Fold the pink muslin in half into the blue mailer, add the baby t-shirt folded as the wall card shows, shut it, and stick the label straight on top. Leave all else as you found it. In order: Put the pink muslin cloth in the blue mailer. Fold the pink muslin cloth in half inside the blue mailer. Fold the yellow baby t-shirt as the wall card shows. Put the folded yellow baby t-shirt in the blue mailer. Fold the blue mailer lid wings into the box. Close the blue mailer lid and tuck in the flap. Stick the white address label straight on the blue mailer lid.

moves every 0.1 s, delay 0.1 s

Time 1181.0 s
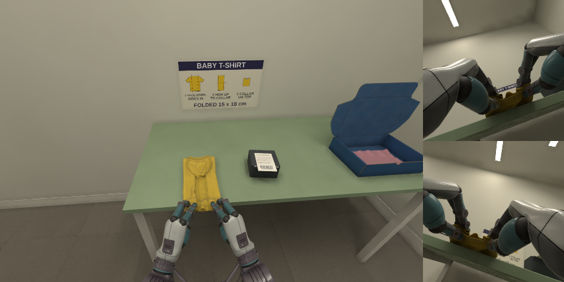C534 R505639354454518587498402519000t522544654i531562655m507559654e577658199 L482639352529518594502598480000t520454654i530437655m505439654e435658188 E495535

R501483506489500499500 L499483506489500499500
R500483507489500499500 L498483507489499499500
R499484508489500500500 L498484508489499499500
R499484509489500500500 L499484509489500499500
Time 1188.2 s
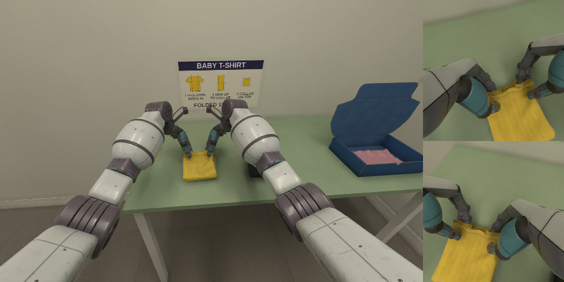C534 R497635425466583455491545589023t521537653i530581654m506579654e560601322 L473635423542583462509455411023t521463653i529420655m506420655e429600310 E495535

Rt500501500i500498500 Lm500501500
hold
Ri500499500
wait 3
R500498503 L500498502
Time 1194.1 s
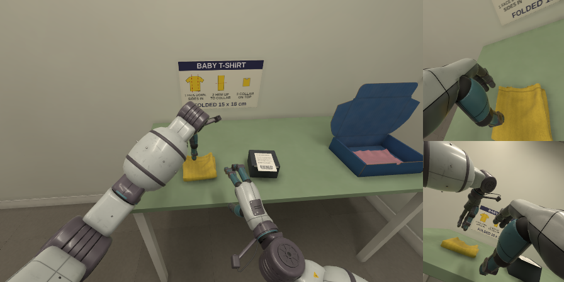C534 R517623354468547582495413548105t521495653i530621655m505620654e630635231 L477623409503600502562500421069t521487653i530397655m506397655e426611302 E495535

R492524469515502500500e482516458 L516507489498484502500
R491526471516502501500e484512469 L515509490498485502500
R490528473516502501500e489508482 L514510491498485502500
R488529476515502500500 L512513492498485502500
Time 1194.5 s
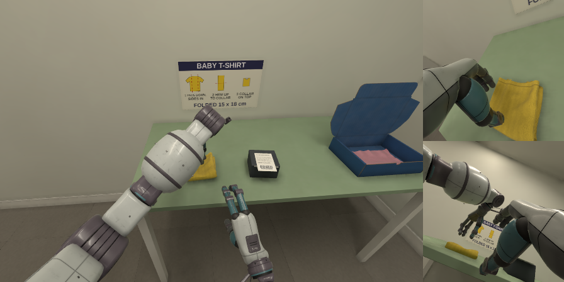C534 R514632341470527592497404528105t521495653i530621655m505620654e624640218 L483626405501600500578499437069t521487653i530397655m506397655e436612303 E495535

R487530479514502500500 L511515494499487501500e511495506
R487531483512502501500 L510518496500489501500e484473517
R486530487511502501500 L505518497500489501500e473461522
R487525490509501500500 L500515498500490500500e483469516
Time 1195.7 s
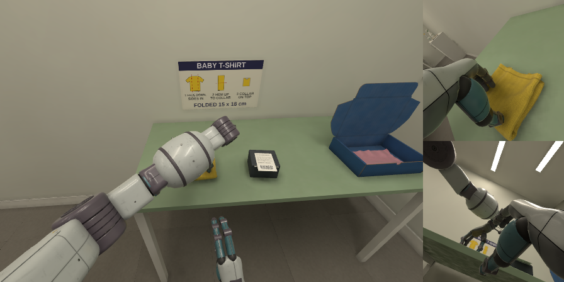C534 R506648331473503596499400503105t521495653i530621655m505620654e615645219 L487637402500600499591500458069t521487653i530397655m506397655e432600310 E495535

L500508500501500500500
L500505500
hold
hold
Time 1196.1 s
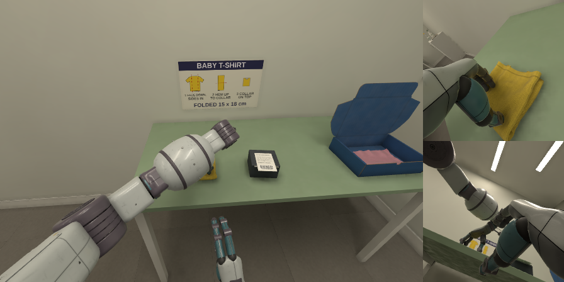C534 R506648331473503596499400503105t521495653i530621655m505620654e615645219 L487640402500600500591500458069t521487653i530397655m506397655e432601309 E495535

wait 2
L499501500
L499502500
Lt500501499
hold
L500501500i501499500
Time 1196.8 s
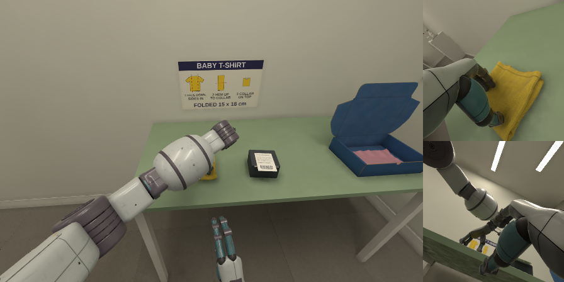C534 R506648331473503596499400503105t521495653i530621655m505620654e615645219 L487640402500600500591500458070t521487653i530397655m506397655e432601309 E495535

L500502500
hold
Lt500499501
hold
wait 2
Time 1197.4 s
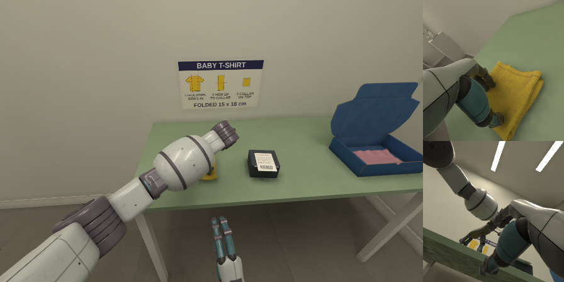C534 R506648331473503596499400503105t521495653i530621655m505620654e615645219 L487641402500600500591500458070t522487653i530397655m506397655e432601309 E495535

L500501500500501500500i499500500
L501501499500504500500
L501502497500508500500
L500502495499512500500
L500501493499515500500
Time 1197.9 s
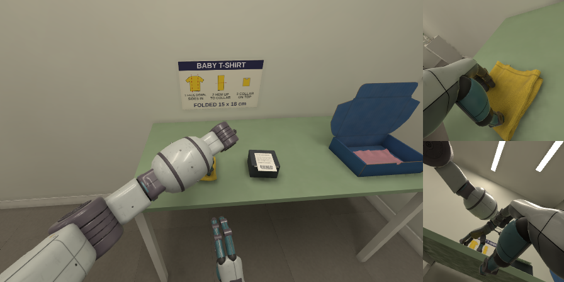C534 R506648331473503596499400503105t521495653i530621655m505620654e615645219 L487641401500600500586500449070t522487654i529397655m506397655e429602308 E495535

L501501492500518500500i500501500m500499500
L501502491500519500500
L501501492499520500500i501501500
L501501492499520499500
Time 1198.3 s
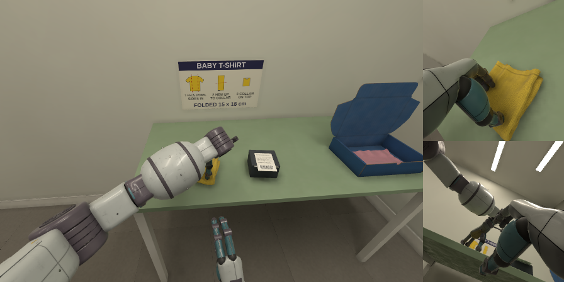C534 R506648331473503596499400503105t521495653i530621655m505620654e615645219 L488641398499600500573501431070t522487654i529397655m506396654e422603306 E495535

L501502492499520499500t499501499
L501502492500520499500
L501502492500520500500m500501500
L500502492499520500500
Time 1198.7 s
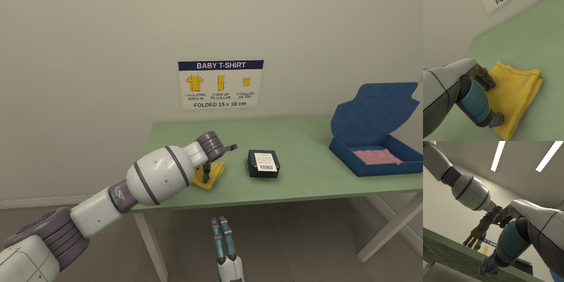C534 R506648331473503596499400503105t521495653i530621655m505620654e615645219 L488641395499600500547501412070t521487653i530397655m506396654e410603301 E495535

L501502492499520499500
L501501493499519499500
L500502493500517499500
L500502495500515499500t499500501
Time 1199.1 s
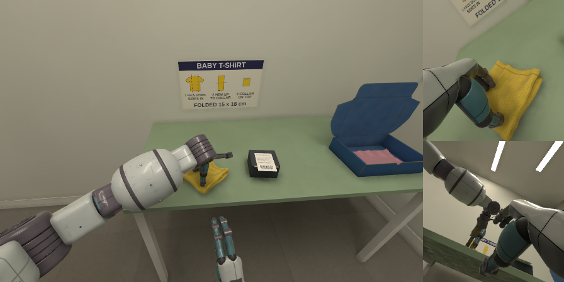C534 R506648331473503596499400503105t521495653i530621655m505620654e615645219 L488641392499600500522500403070t521487653i530397655m506397654e402602298 E495535

L501502496499512499500
L501501497499509499500
Lt499501500
hold
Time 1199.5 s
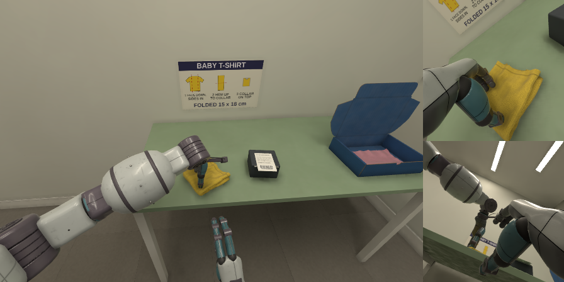C534 R506648331473503596499400503105t521495653i530621655m505620654e615645219 L489641391500600500510500400069t521487654i530397655m506397654e399602296 E495535

Li499500500
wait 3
L500502500500502500500t500501500
L500502499500505500500i501500500
L500501497499508500500
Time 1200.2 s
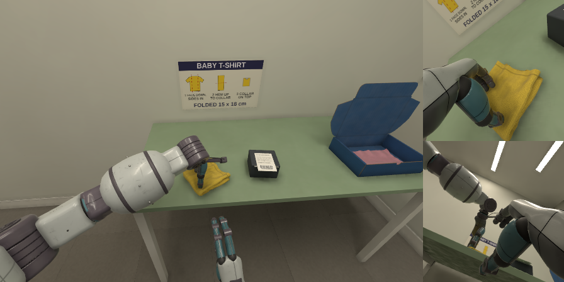C534 R506648331473503596499400503105t521495653i530621655m505620654e615645219 L489641391500600500508500400070t521487653i529397654m506397654e397602296 E495535

L500502495499512500500
L500502495500515500500
L500502494500517500500
L501501493499519499500
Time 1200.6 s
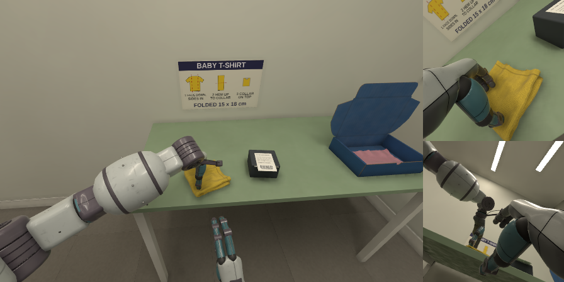C534 R506648331473503596499400503105t521495653i530621655m505620654e615645219 L489641389499600500490500400070t521487653i530397654m506397654e393600294 E495535

L500502493499520499500
L500502493499519499500
L500502493499519500500i500500501
L501502494499519500500
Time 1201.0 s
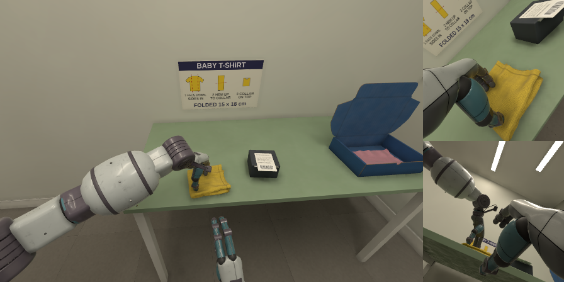C534 R506648331473503596499400503105t521495653i530621655m505620654e615645219 L489641387500600500467500406070t521487653i530397654m506397654e389598292 E495535

L501502494499519499500
L500502493499519499500
L500502493499519499500
L500502494499520500500i500500499
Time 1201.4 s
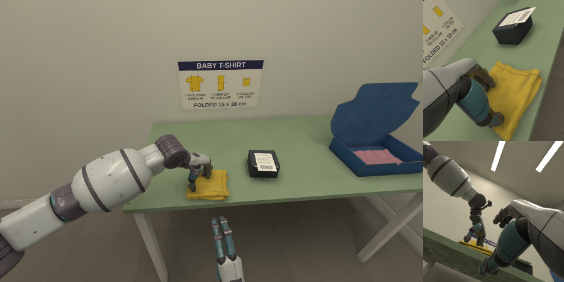C534 R506648331473503596499400503105t521495653i530621655m505620654e615645219 L489641384500600500440500420070t521487653i530397655m506397654e384595291 E495535

L500502494499520500500t500500499
L500502494499519500500
L501502494499519499500
L500502494499519500500t500501500i501500500
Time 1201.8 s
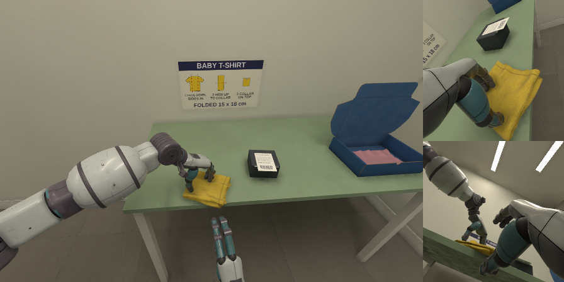C534 R506648331473503596499400503105t521495653i530621655m505620654e615645219 L489641381500600501421500439069t521487653i530397654m506397654e383593291 E495535

L500502494499519500500
L500501494499519500500
L501502494499519500500t500501501
L501502494499519500500
